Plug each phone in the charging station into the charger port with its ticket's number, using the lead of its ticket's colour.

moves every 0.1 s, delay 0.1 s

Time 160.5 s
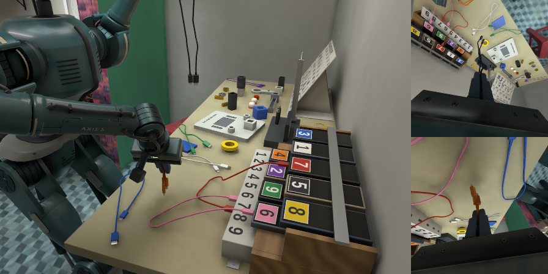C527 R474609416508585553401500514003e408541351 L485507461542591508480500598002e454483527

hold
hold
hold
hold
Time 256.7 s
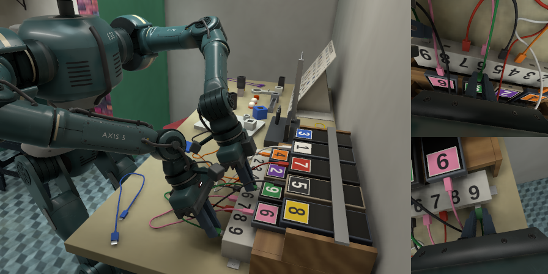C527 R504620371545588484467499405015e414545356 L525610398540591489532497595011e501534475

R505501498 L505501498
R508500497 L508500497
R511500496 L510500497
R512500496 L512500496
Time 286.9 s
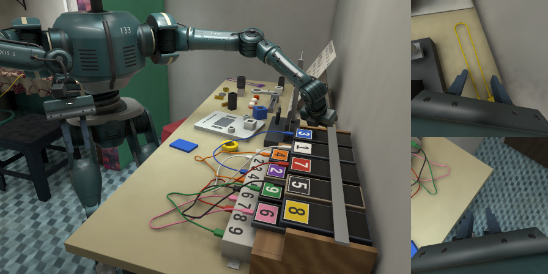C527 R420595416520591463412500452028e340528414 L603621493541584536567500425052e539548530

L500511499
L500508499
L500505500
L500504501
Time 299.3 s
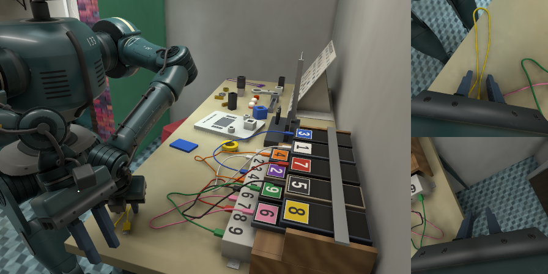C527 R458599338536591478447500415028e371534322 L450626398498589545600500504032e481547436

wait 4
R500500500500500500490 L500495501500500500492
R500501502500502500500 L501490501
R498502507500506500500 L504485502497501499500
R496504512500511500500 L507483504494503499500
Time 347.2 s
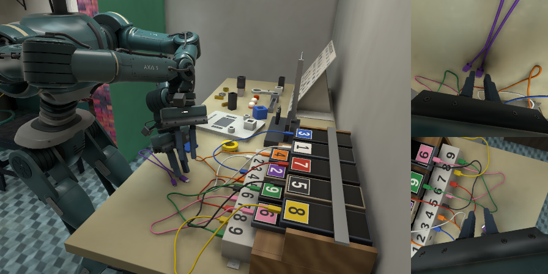C527 R488600413510591459403500477020e430534386 L482624432528592473569500572021e483550517

L501504501
L502503502
L502504502
L501506501
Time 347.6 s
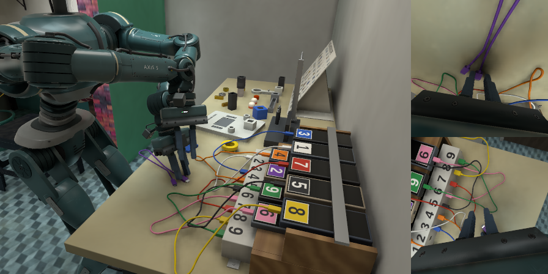C527 R488600413510591459403500477020e430534386 L482626433528592473569500572021e483551517

hold
L500502500
L500502500500500500479
hold
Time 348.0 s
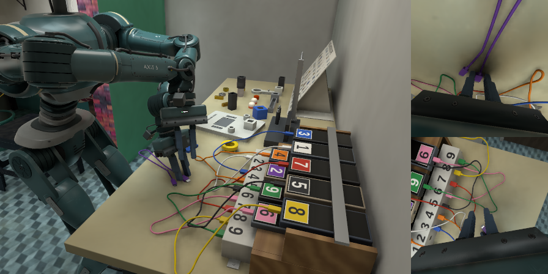C527 R488600413510591459403500477020e430534386 L483627433528592473569500572021e483552517

hold
hold
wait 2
L498497499
R501501499 L497491501
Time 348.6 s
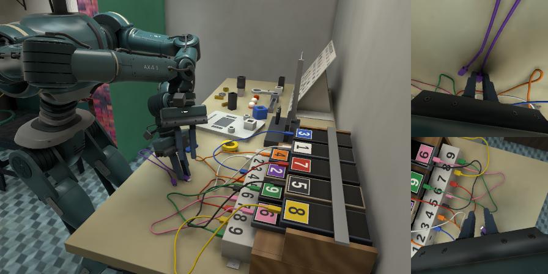C527 R488600414510591459403500477020e430534386 L483627433529592473569500573015e483551517

R505504497 L497483508500501500500e505485508
R509509495500499500500 L496479517500502500500
R514517492500498500500 L499478529500504500500
R515523492500498500500 L504479539500506500500
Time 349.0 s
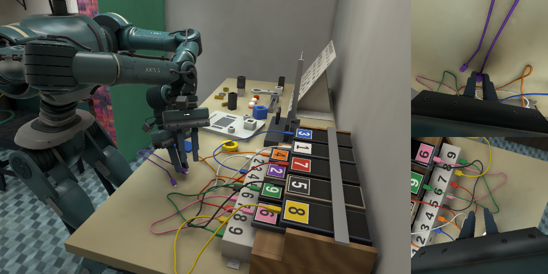C527 R490602412510591459403500476020e430535386 L481621437528592473570500571015e485547521

R504524504 L512483543500505501500e510483545
R491522518501500500500 L518486543501503501500
R479518528501501500500 L524489542501501500500
R470517533500501500500e506506506 L532490539500498500500
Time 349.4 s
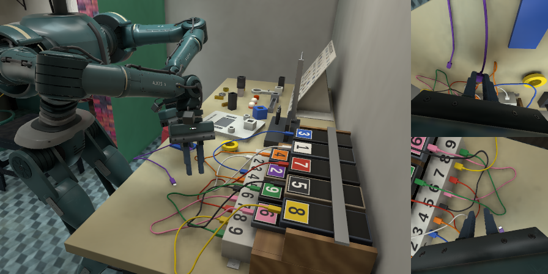C527 R492611414510591460403500476020e433540388 L485613455525592471575500566015e489540540

R470512531500501499500e504503504 L534497533500496501500
R471512530e505506505 L538500527501493500500
R483509518e503504503 L529504518502493501500
R492508507 L519504512501495500500
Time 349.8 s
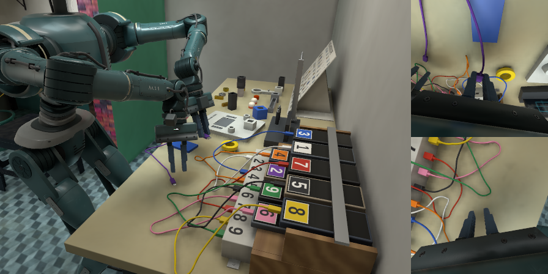C527 R481617426507592461402499479020e435543390 L498611468527592471573501568015e489538557

L510503507
R500501501
hold
hold
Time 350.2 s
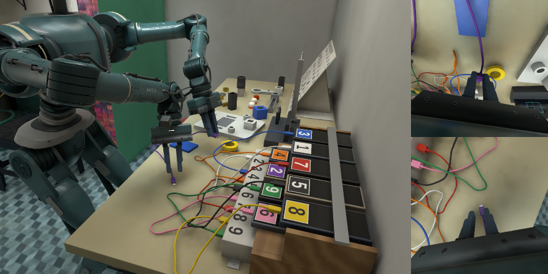C527 R478619429509591461403500477020e436544391 L505612472528592474569500573015e489539559

hold
hold
R498507499498501499500
R496514498497502499500
R496515499497502500500
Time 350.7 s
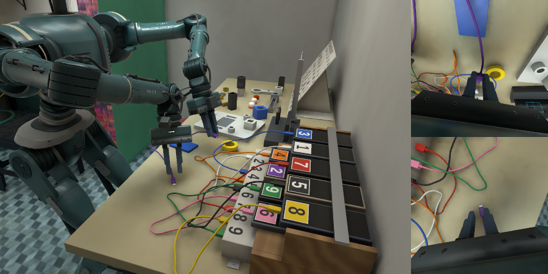C527 R477622429509591459402500478020e436545391 L505612472528592474569500573015e489539559

R498513499498501500500
R499510500
R500507500
hold
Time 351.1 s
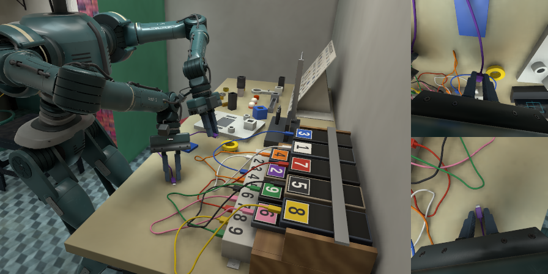C527 R476626428509590457402500479020e437548393 L505612472528592474569500572015e489539559

hold
R500503500500500500480
hold
hold
hold
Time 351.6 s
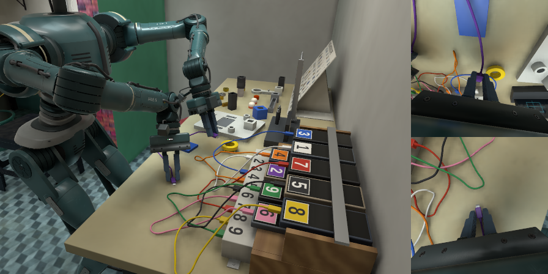C527 R476626428509589456402500479012e438548393 L505612472528592474569500572015e489539559

hold
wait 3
R501498499
R501491499501499500500 L500499500
R503481498500496500500 L500492499499501500500
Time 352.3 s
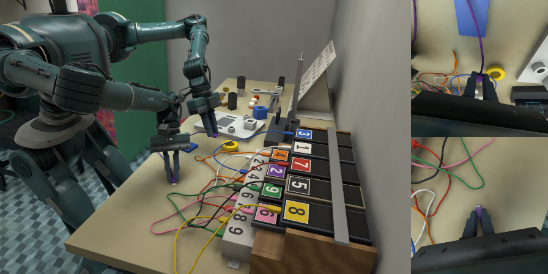C527 R477626428509590456402500479011e438548393 L505612472528592474569500572015e489539559

R505475497500492500500e496482496 L499484498499502499500
R507475495500488500500 L499477497500502499500
R509477494500485500500 L500473494500502499500
R511478493500483500500 L503471491499500500500
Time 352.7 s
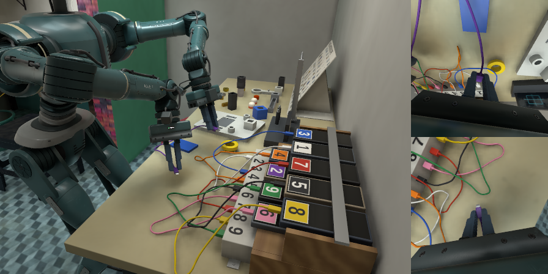C527 R479616427515590459406500466011e435542390 L504604471528592472571500571015e489536560

R513479493500482501500 L507470489499497500500
R515479492500482501500 L512474484499493499500
R517479491501483500500 L515481479499491499500e499489476
R518480490501483500500e487488491 L514490478500489500500
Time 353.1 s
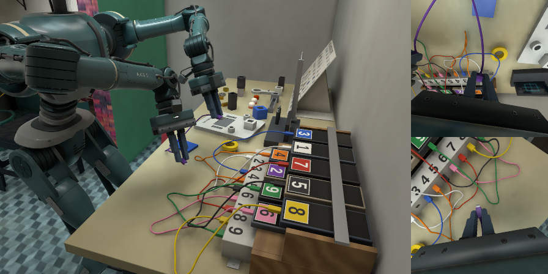C527 R485606423525590464419500442011e430536386 L508593465530591473566500575015e488531556

R519481490500482500500 L512495478500488499500
R522481490500482500500 L509500480499488499500
R524482490500483500500 L506502481499489499500
R526484490500483500500 L503503483500489499500
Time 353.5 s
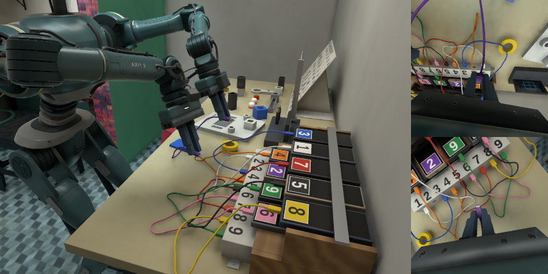C527 R494598419533590473437500423011e425532382 L513591456535591478552500586015e488529544

R528485490500482500500 L502504485500489500500
R529487491500483500500 L501504487500490500500
R529490492500485500500e505499504 L501503490500491500500
R524495493500488500500e506499505 L501503493499493499500
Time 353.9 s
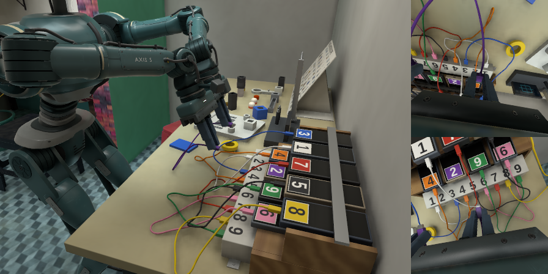C527 R506591415539590482458500409011e424532381 L513592450539591484538500593015e487530534

R518497495500491500500 L500503495499495500500
R509499498500495500500
L500500499
hold
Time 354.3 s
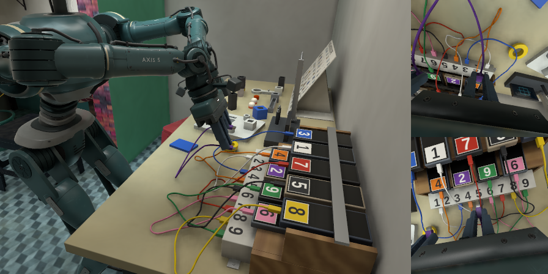C527 R512590413540590487469500405011e426532383 L514593448540591486532501595015e486531530

R500500499
L500501499
R502500496 L502506494501500500500
R505500493 L505512487
R506500491 L508519481
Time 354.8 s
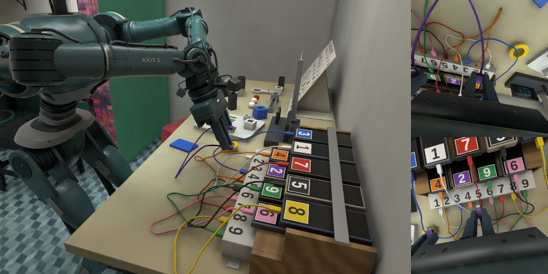C527 R513590412541590487468500405011e426532383 L514594447540591486532500595015e486532529

R506500492 L510524480500501499500
R506500493 L511528483e494517478
R505500494 L511529488
L509525493
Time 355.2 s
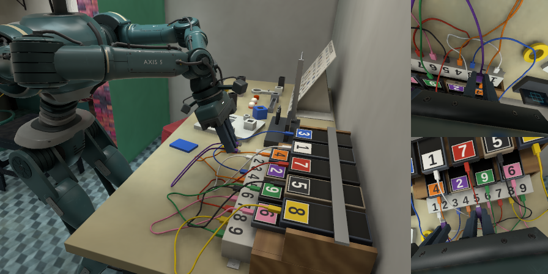C527 R515590409540591487468500405011e427533383 L517602440540591487532499595015e483539519

L506520498
L504516502
L504514504
L505511508
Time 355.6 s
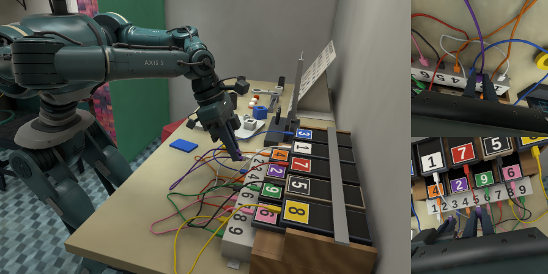C527 R516590408541590487468500405011e427533383 L521614437540591486533500594015e483545516

L505509511
L505508511
L504508509
L502507505501500500500
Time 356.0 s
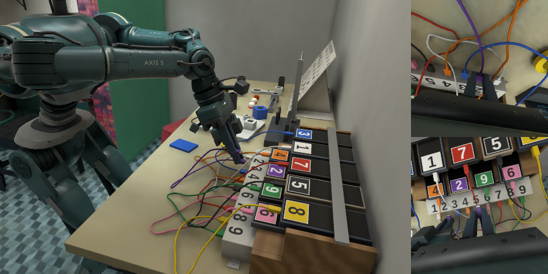C527 R516590408541590487468500405011e427533383 L523617441540591486533500595015e484547519

L501506502
hold
hold
hold
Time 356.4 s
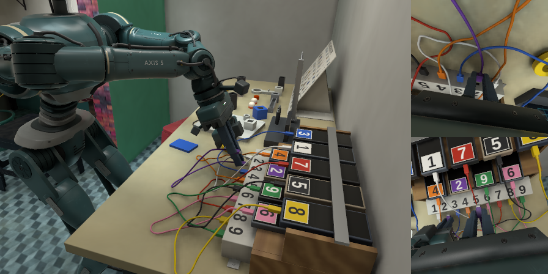C527 R516590408540590487468500405011e427533383 L524620443540591487533499594015e484549520

L502500499
L505500499500501501500
L506501498
L506502498
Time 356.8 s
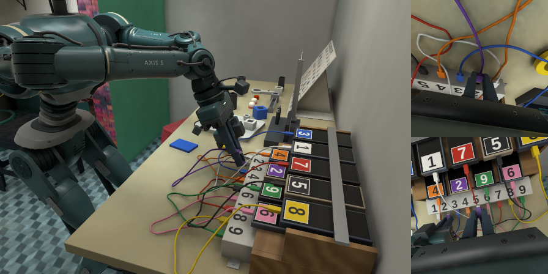C527 R516590408541590487468500405011e427533383 L525620442539591487533499594015e484549520

L506502498
L506501498
L509501498
L511501497
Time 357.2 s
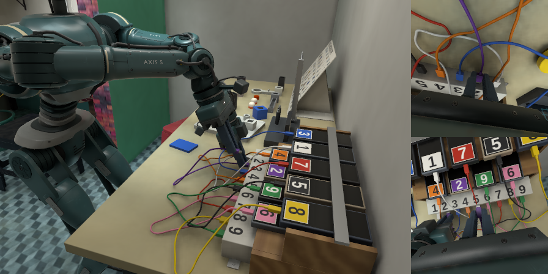C527 R516590408541590487468500405011e427533383 L527621441539591487534499594015e483550518

L512501497
L513501497
L512501498
hold
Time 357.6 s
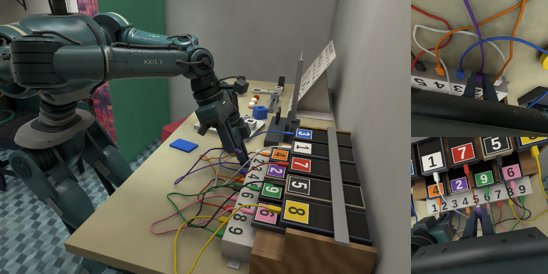C527 R516590408541590487468500405011e427533383 L528621441537592487533499594015e483552516

hold
L505500499
L501500500499500498513e502495503
L500500500e501495502
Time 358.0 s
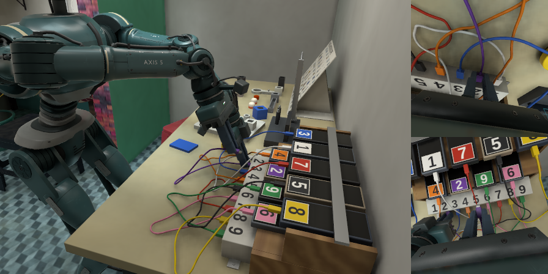C527 R516590408541590487468500405011e427533383 L528621441538592487533499594015e483551516

hold
hold
L500500500500500499500
R501502501 L500495501
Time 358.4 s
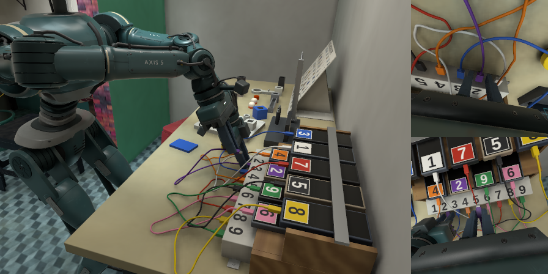C527 R516590408540590487468500405011e427533383 L528621441539591487533500594028e483550517

R503503503500499500500 L499489502
R509509508500498500500 L496482504
R515516513500497499500 L493475507
R522522516499498499500 L489470514
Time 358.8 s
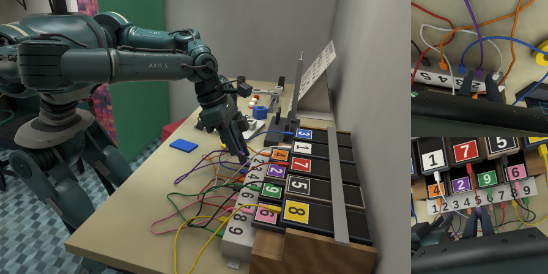C527 R518592409541591487470500405011e429534385 L527616442539591487533499594028e484547519

R525524517499500499500 L485465520499499500500e508472527
R523524516499503498500 L483463524e506469530
R517522513499504498500 L482464525500499500500e503471529
R510517507 L484468522e501477526
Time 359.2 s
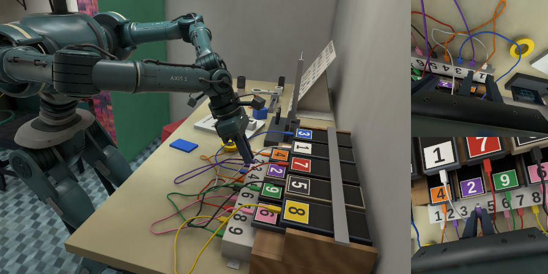C527 R529603417542590485469499405011e438540393 L521600451540591486532500595028e487536530

R506512503 L487471518e500482522
R503508501 L491480514e499486516
R501506500 L493488510
L497495505
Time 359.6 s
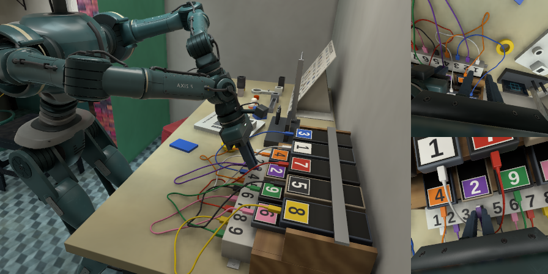C527 R531608418542589485468499405011e441544397 L515589459540591487532500595028e487527540

L499498501
hold
hold
R503499498 L500500500499500500500
R507499496
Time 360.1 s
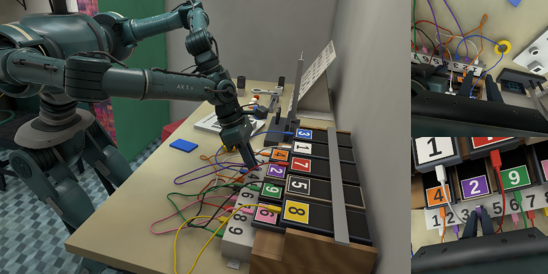C527 R531609418542589485468499405011e441544397 L515588460540591487532500595028e487526541

R507501497
R506502498
R506502499
R506501499
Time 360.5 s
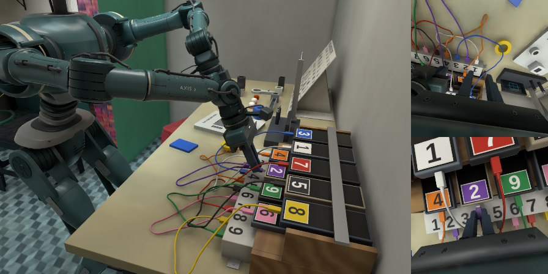C527 R534609417542589485468499405011e442545399 L515588460540591486532500595028e487526542

R507501498
R509500497
R511500496500500499500
R513500495
